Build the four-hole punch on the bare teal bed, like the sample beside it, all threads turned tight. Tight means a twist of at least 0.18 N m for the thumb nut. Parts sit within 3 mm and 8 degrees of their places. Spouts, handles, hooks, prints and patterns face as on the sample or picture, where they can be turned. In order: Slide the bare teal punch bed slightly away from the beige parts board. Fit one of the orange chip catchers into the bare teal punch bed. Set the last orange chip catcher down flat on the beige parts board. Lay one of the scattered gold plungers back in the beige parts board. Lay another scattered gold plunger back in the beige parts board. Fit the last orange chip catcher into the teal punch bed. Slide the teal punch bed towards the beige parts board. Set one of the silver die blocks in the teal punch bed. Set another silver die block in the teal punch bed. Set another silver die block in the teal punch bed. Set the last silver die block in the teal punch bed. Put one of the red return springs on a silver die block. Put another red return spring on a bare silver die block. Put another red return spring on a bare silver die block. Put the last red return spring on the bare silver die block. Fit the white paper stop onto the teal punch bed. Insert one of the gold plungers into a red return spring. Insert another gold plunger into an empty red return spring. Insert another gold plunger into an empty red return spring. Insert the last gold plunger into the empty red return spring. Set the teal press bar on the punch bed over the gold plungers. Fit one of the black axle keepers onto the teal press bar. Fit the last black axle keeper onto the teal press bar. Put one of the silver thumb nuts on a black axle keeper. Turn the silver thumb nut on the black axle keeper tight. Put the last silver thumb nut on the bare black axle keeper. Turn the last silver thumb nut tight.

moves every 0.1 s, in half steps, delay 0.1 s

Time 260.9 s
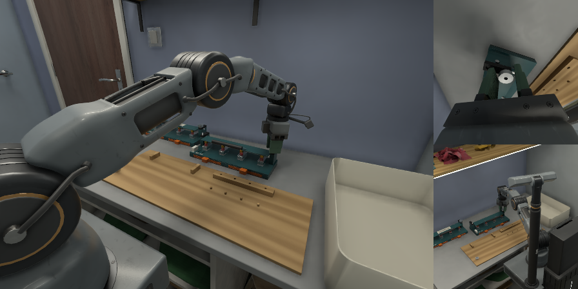C524 R552575407500600500508500400032e493509348

R500500500500390500500
R500500500500388500500
R500500500500388500500
R500500500498390499500
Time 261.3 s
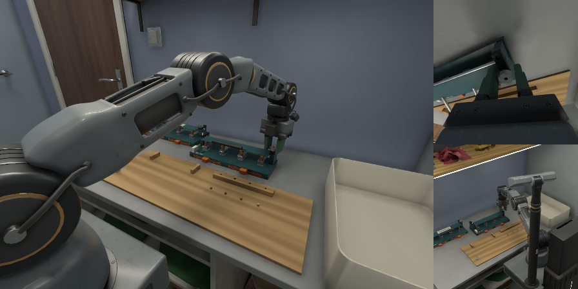C524 R552575407500600500580500439032e493509348

R500500500498390499500
R500500500500388500500
R500500500500388500500
R500498500500388500500
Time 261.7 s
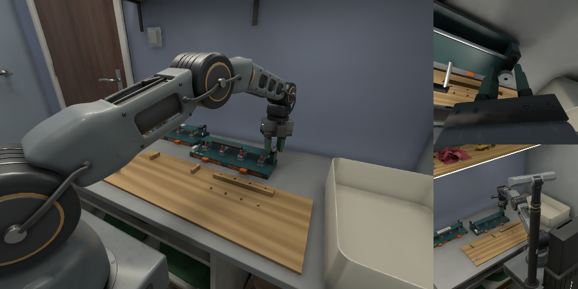C524 R552575407500600499598500518032e493509348

R500498500500390500500
R500500500500390500500
R500500500500390500500
R500500500500388500500
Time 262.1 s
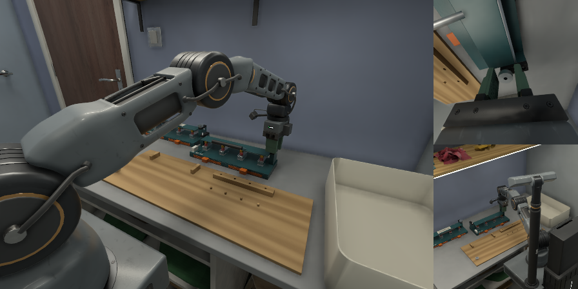C524 R552575407500600499553500585032e493509348

R500500500500388500486
R500500500500388500500
R500500500500398500500
R500500500500434500500
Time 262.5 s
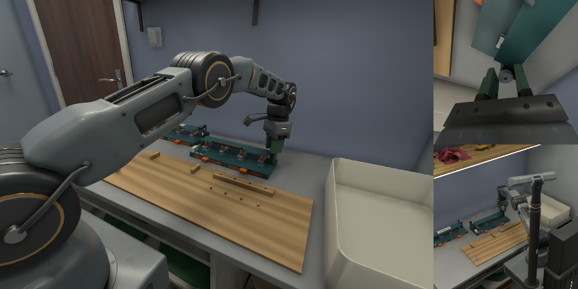C524 R552575407500600500473501596032e493509348

hold
hold
hold
hold
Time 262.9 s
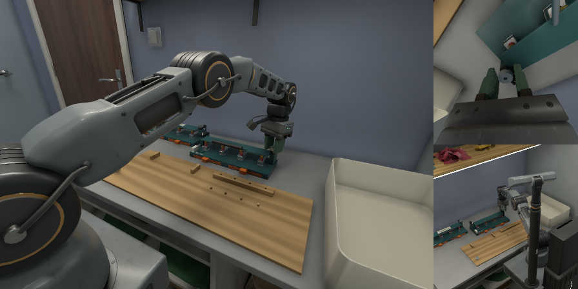C524 R552575407500600500447500585027e493509348

hold
R500500500500546500500
R500500500500592500500
R500500500500610500500
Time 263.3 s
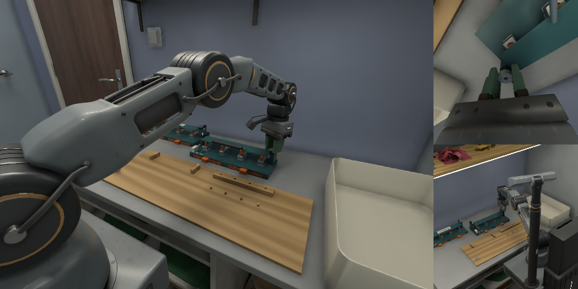C524 R552575407500600500468501595024e493509348

R500500500500610500500
R500500500500610500500
R500500500500612500500
R500500500500610500500
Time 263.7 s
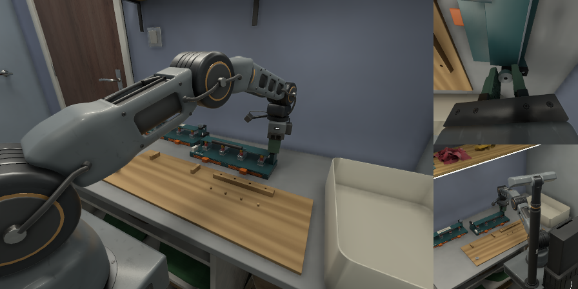C524 R552575407500600499547500588024e493509348

R500500500500612500500
R500500500500610500500
R499500502500610500500
R499500502500612500500
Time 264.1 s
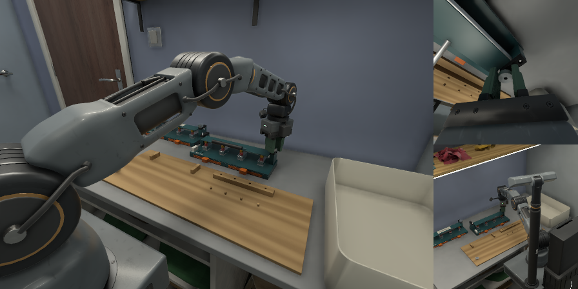C524 R552575407500600499594500534024e493509348

R500500500500612500500
R500500500500612500500
R500500500500612500500
R500500500500614500500
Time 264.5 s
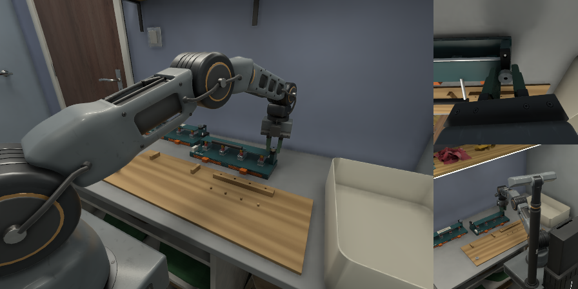C524 R552575407500600499589500454024e493509348

R500500500500612500500
R500498500500610500500
R500498500500610500500
R500498500500612500500
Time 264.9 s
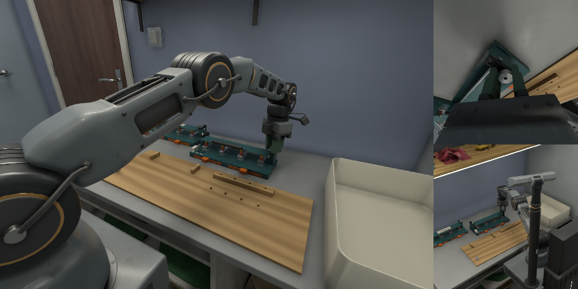C524 R552575407500600499524500403024e493509348

R500498500500610500500
R500498500500610500500
R500498500500612500500
R500498500500610500500
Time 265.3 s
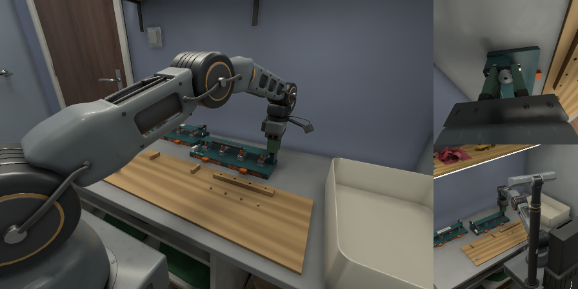C524 R552575407500600500444500417024e493509348

R500498500500612500500
R500498500500612500500
R500498500500612500510
R500498500500610500508
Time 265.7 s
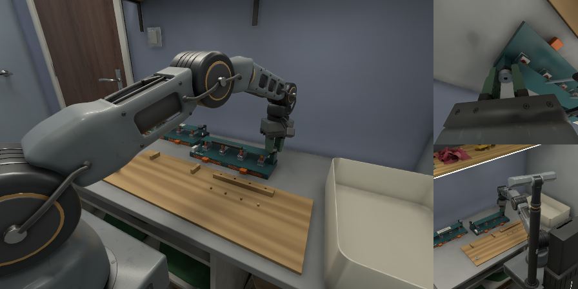C524 R552575407500600500401500486024e493509348

R500498500500602500500
R500498500500564500500
R500498500500524500500
hold
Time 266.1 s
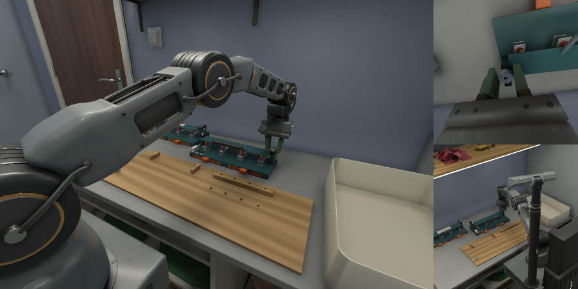C524 R552575407500600500414500551032e493509348

hold
hold
hold
R500500500500454500500
R500500500500408500500
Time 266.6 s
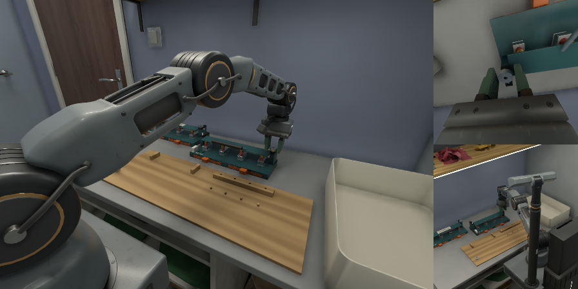C524 R552575407500600500413500549032e493509348

R500500500500390500500
R500500500500390500500
R500500500500388500500
R500500500500388500500
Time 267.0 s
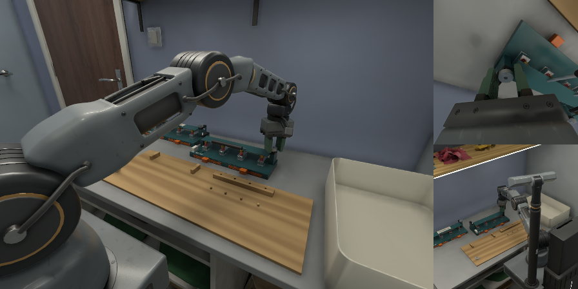C524 R552575407500600500404500471032e493509348

R498500499500390500500
R498500499500390500500
R500500500500390500500
R500502500500390500500
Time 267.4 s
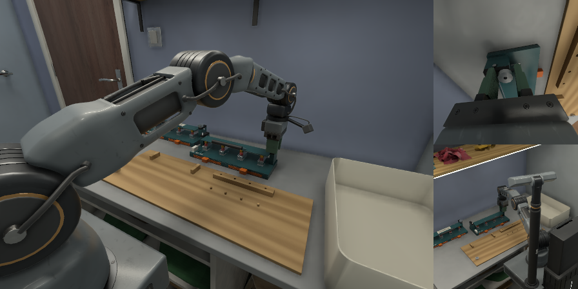C524 R552575407500600500457500410032e493509348

R500502500500388500500
R500500500500388500500
R500500500498388499500
R500500500498390499500
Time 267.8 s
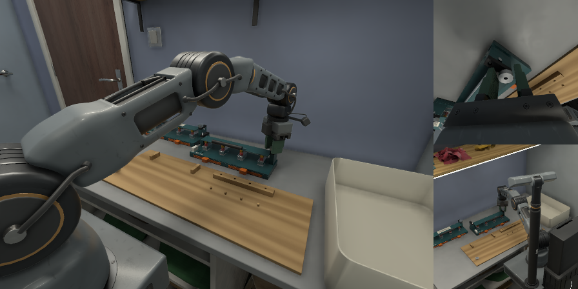C524 R552575407500600500539500408032e493509348

R500500500500390500500
R500500500500388500500
R500500500500388500500
R500500500500388500500
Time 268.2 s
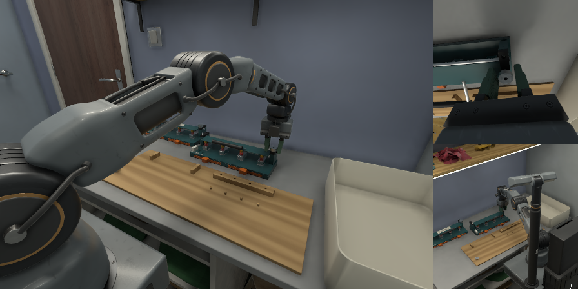C524 R552575407500600500594499466032e493509348

R500500500500390500500
R500500500500388500500
R500498500500388500500
R500500500500390500500
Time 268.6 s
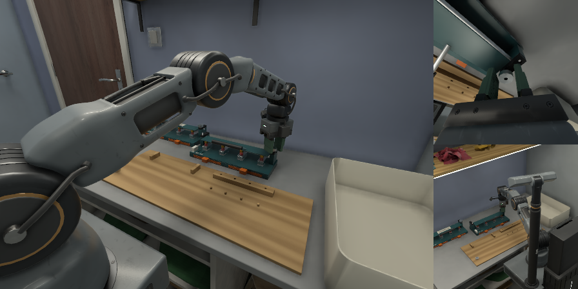C524 R552575407500600500588500547032e493509348

R500500500500388500500
R500500500500388500500
R500500500500390500500
R500500500500388500486
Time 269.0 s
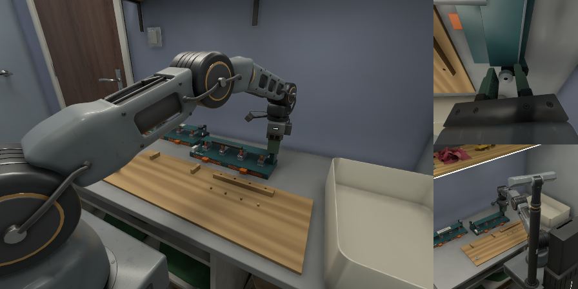C524 R552575407500600500525500597032e493509348

R500500500500388500500
R500500500500396500500
R500500500500434500500
R500500500500476500500
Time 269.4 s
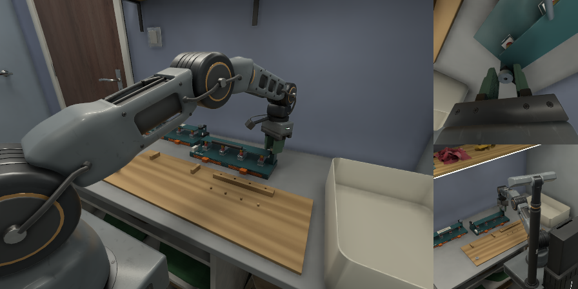C524 R552575407500600499450500587026e493509348

hold
hold
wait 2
R500500500500546500500
R500500500501592498500
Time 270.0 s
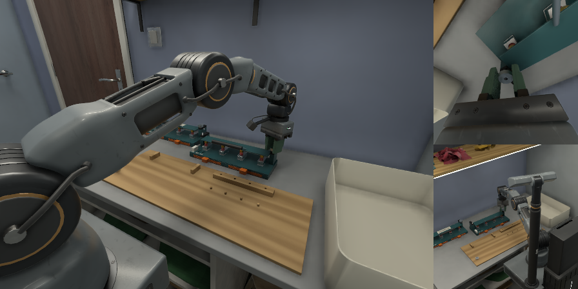C524 R552575407500600499450500587025e493509348

R500500500500610500500
R500500500500610500500
R500498500500612500500
R500498500500612500500
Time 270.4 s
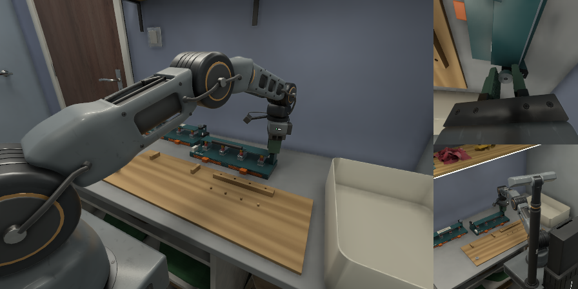C524 R552575407500600500538500592025e493509348

R500498500500612500500
R500498500500612500500
R500498500500612500500
R498498499500612500500
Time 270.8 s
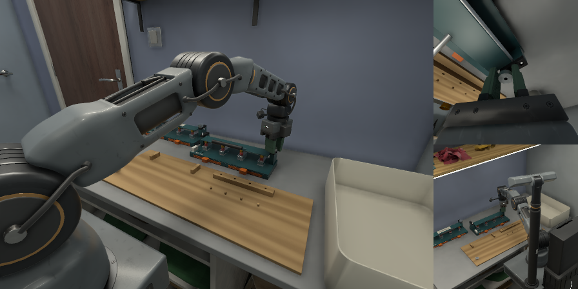C524 R552575407500600499590500543025e493509348

R498498499500612500500
R498498499500610500500
R498498499500612500500
R498498499500612500500
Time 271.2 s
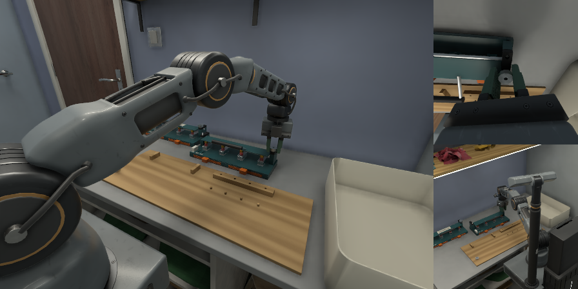C524 R552575407500600500592500462025e493509348

R498498499500610500500
R498498499500612500500
R498498499500612500500
R498498499500612500500
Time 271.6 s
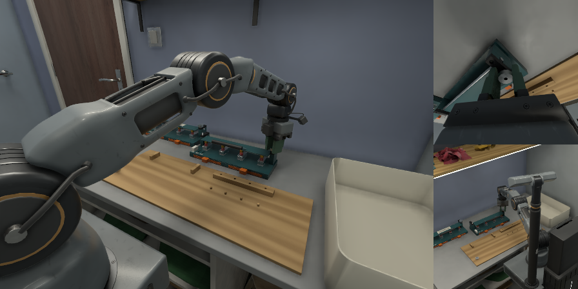C524 R552575407500600500534500406025e493509348

R498498499500610500500
R498498499500610500500
R498498499500612500500
R498498499500612500500
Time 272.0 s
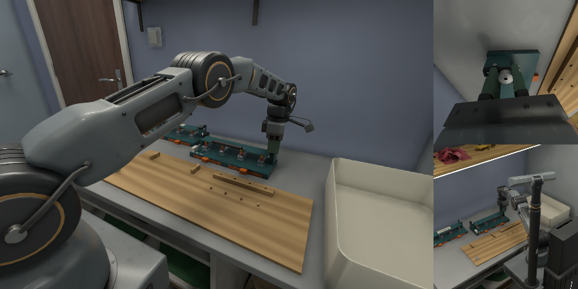C524 R552575407500600500453500411025e493509348

R498498499500612500500
R500498500500612500500
R500498500500610500500
R500498500500612500510
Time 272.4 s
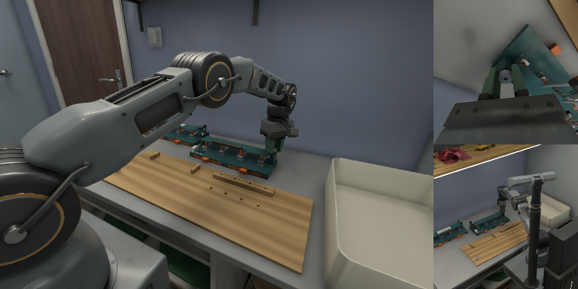C524 R552575407500600500403500475025e493509348

R500498500500610500508
R500498500500604500500
R498498499500566500500
R498500499500522500500
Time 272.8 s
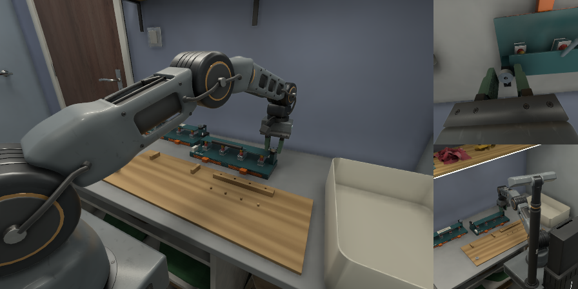C524 R552575407500600500413500550033e493509348

hold
R500502500500500500500
hold
R500500500
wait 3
R500500500500454500500
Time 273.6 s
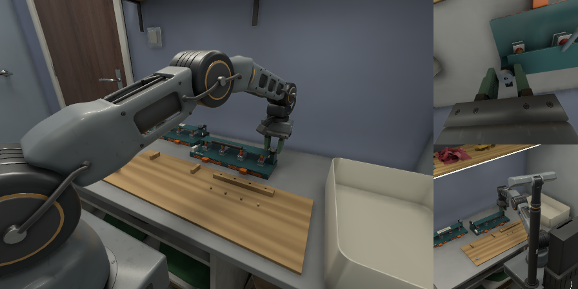C524 R552575407500600500415500553033e493509348

R500500500500408500500
R500500500500390500500
R500500500500388500500
R500500500500390500500
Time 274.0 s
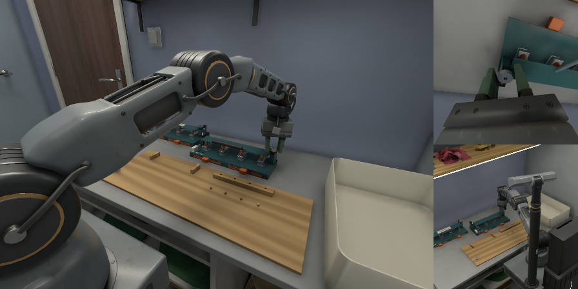C524 R552575407500600500400500502033e493509348

R500500500500390500500
R500500500500388500500
R500500500500388500500
R500500500500388500500
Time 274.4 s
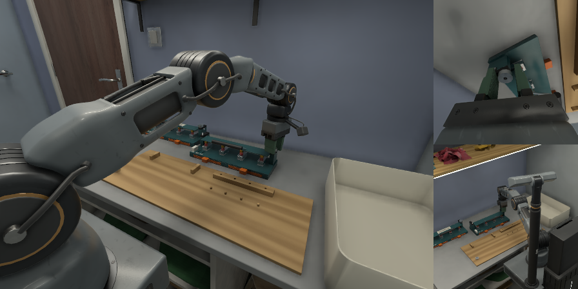C524 R552575407500600500431500427033e493509348

R500500500500388500500
R500500500500390500500
R500500500500388500500
R500500500500388500500
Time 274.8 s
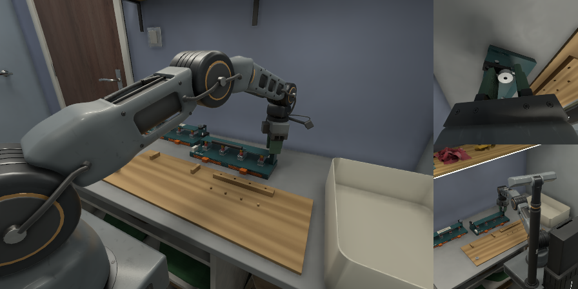C524 R552575407500600500507500400033e493509348

R500500500500390500500
R500500500498388499500
R500498500498390499500
R500498500500390500500
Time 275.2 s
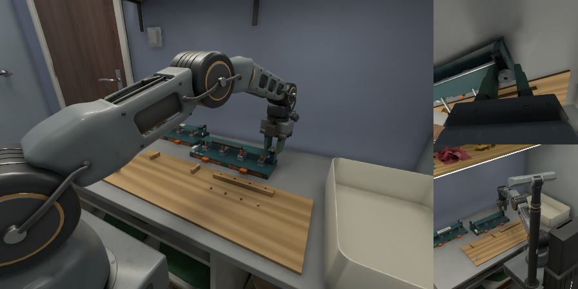C524 R552575407500600500580499440033e493509348

R500500500500388500500
R500500500500388500500
R500500500500388500500
R500500500500388500500
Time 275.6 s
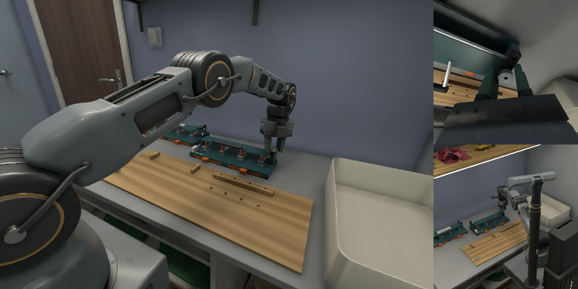C524 R552575407500600500598500518033e493509348

R500500500500390500500
R500500500500390500500
R500500500500390500500
R500500500500390500500
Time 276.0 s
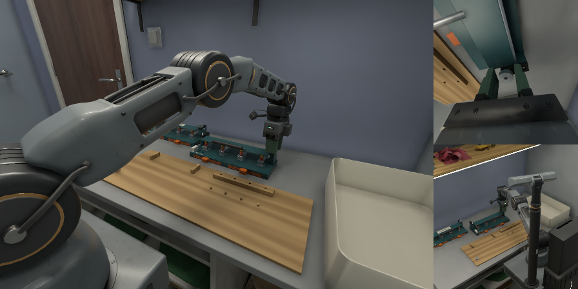C524 R552575407500600500544500590033e493509348

R500500500500388500486
R500500500500388500500
R500500500500398500500
R500500500500434500500
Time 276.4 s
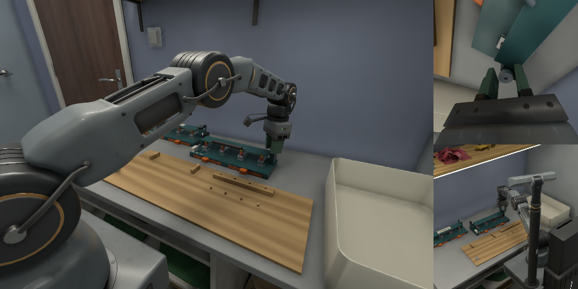C524 R552575407500600500473500596032e493509348

R500500500500476500500
hold
hold
hold
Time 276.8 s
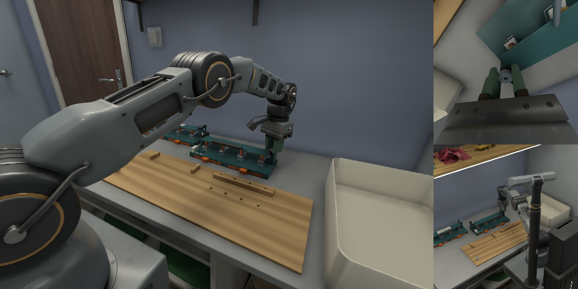C524 R552575407500600500446500584024e493509348

hold
R500500500500548500500
R500500500500594500500
R500500500500610500500
R500500500500610500500
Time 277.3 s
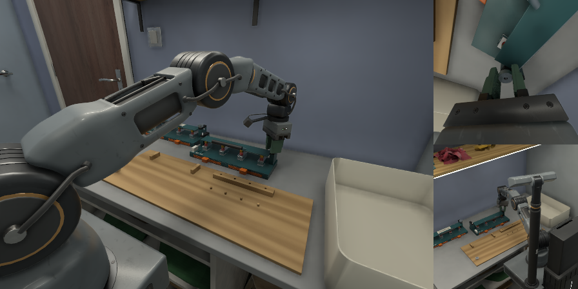C524 R552575407500600500487500599024e493509348

R500500500500612500500
R500500500500612500500
R500500500500612500500
R500500500500612500500
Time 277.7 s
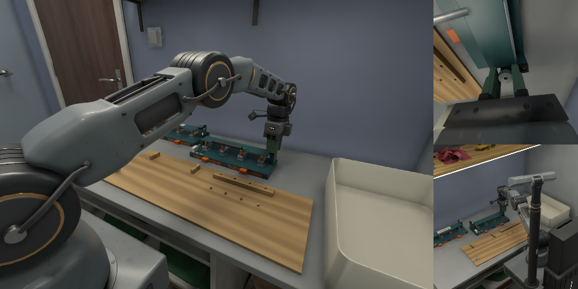C524 R552575407500600500565500576024e493509348

R500500500500612500500
R498500499500612500500
R498500499500612500500
R498500499500612500500
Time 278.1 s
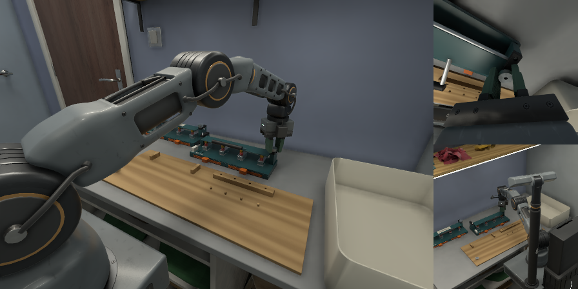C524 R552575407500600500600500503024e493509348

R498498499500612500500
R498498499500612500500
R498498499500612500500
R498498499500612500500
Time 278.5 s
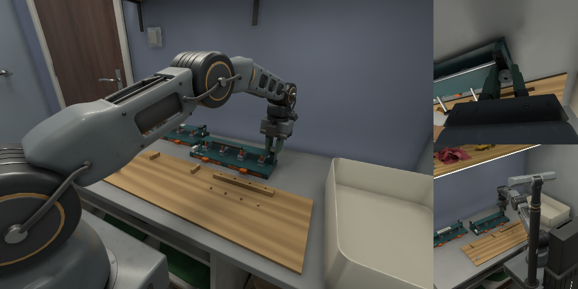C524 R552575407500600500569500428024e493509348

R498498499500612500500
R498498499500610500500
R498498499500610500500
R498498499500612500500
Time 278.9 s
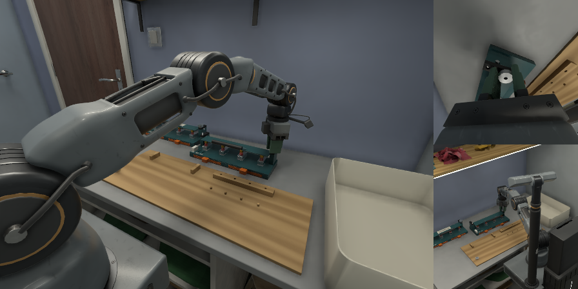C524 R552575407500600499493499400024e493509348

R498498499500610500500
R498498499500612500500
R498498499500612500500
R500498500500612500500
